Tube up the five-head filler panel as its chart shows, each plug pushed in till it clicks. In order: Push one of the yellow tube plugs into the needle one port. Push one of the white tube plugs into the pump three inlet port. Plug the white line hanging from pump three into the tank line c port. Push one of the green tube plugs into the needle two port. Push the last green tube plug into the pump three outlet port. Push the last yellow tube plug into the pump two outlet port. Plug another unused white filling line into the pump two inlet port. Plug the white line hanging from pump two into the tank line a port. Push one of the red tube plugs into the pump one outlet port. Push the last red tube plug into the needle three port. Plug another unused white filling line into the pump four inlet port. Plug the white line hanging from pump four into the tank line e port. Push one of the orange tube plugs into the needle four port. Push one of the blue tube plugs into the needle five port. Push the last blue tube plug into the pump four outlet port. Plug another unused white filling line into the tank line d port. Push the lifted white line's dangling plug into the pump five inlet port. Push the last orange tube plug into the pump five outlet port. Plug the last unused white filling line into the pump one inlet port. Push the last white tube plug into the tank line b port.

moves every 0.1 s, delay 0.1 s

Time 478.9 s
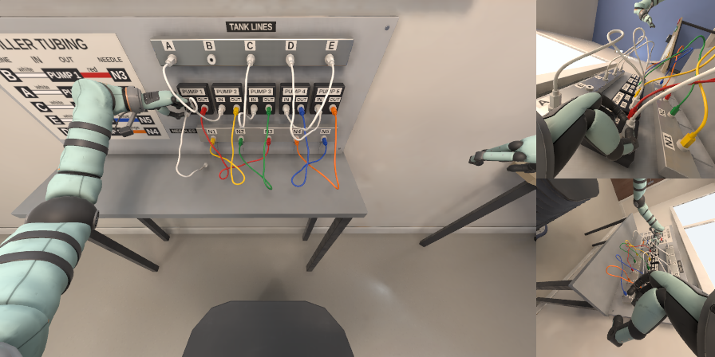C550 R600560306511588546403499525025t513513591i513566591m505537562e634565229 L438573373549575545418557493004t514473590i515451592m506462553e400580288 E500543

L500499491t500492497i501507496
L499498491t501494498i500506497
L499498492
hold
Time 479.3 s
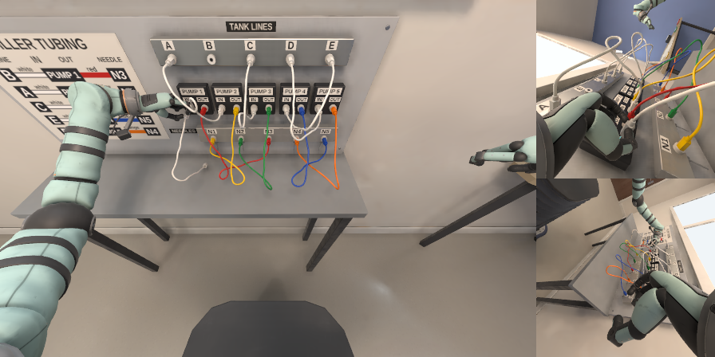C550 R600560306511588546403499525025t513513591i513566591m505537562e634565229 L438573370549575546418557494004t513473591i516451592m506462553e399582286 E500543

Lt501494497i501506496
hold
hold
hold
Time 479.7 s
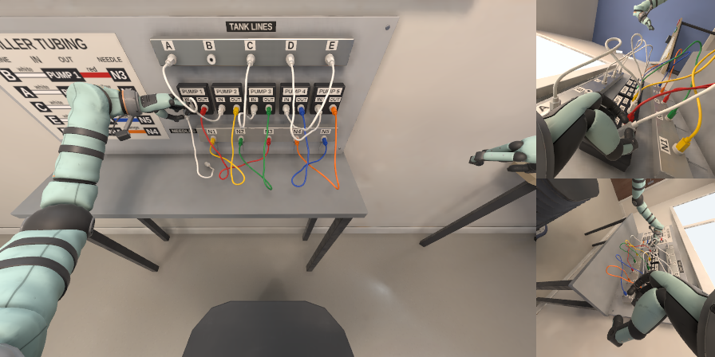C550 R600560306511588546403499525025t513513591i513566591m505537562e634565228 L438573370549575545418557494004t513473591i516451592m506462553e399582285 E500543

hold
hold
hold
hold
